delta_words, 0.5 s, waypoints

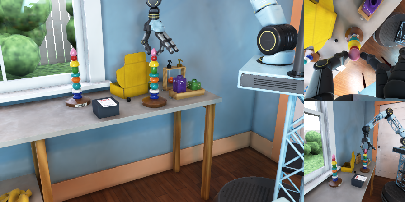R 9 348 1748, 0 100 -1, 87 0 -48, 33, tips 0 -29 176, 30 124 157, 0 27 178, -30 125 157. Camera 666, 0 35 94, 100 1 0

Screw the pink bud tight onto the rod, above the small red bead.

R down 1 near 1 cw 25 close 18t500520493i500490508m500470488r500490508
